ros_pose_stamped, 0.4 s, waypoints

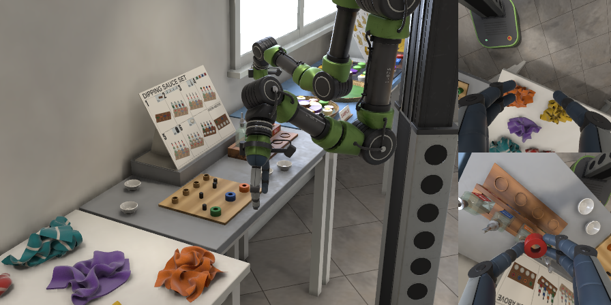R 335 -587 206, -1 5 -100, -23 97 5, 27, tips 0 -23 144, 12 21 146, -12 22 146. L 388 398 313, 0 0 -100, 17 99 0, 59, tips 0 38 145, 12 -38 146, -12 -38 146. Base. Camera 448 1646 968, 0 -92 -40, -100 0 -1
right_pose: {position: {x: 0.3354, y: -0.5868, z: 0.2060}, orientation: {x: 0.118, y: -0.993, z: -0.024, w: 0.001}}
right_gripper: {position: 0.0270}
right_thumb: {thumb_x: 0.0000, thumb_y: -0.0225, thumb_z: 0.1444}
right_index: {index_x: 0.0115, index_y: 0.0213, index_z: 0.1464}
right_middle: {middle_x: -0.0115, middle_y: 0.0219, middle_z: 0.1463}
left_pose: {position: {x: 0.3882, y: 0.3985, z: 0.3126}, orientation: {x: -0.084, y: -0.996, z: -0.001, w: 0.001}}
left_gripper: {position: 0.0589}
left_thumb: {thumb_x: 0.0000, thumb_y: 0.0384, thumb_z: 0.1455}
left_index: {index_x: 0.0115, index_y: -0.0377, index_z: 0.1465}
left_middle: {middle_x: -0.0115, middle_y: -0.0377, middle_z: 0.1465}
base: {forward: 0.0000, left: 0.0000, turn_left: 0.000}

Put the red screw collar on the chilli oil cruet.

right_pose: {position: {x: 0.2930, y: -0.7462, z: 0.2082}, orientation: {x: 0.113, y: -0.993, z: -0.020, w: 0.003}}
right_gripper: {position: 0.0124}
right_thumb: {thumb_x: 0.0000, thumb_y: -0.0139, thumb_z: 0.1415}
right_index: {index_x: 0.0115, index_y: 0.0141, index_z: 0.1442}
right_middle: {middle_x: -0.0115, middle_y: 0.0146, middle_z: 0.1439}
left_pose: {position: {x: 0.3880, y: 0.3974, z: 0.3130}, orientation: {x: -0.084, y: -0.996, z: -0.001, w: 0.001}}
left_gripper: {position: 0.0593}
left_thumb: {thumb_x: 0.0000, thumb_y: 0.0384, thumb_z: 0.1452}
left_index: {index_x: 0.0115, index_y: -0.0380, index_z: 0.1466}
left_middle: {middle_x: -0.0115, middle_y: -0.0380, middle_z: 0.1466}
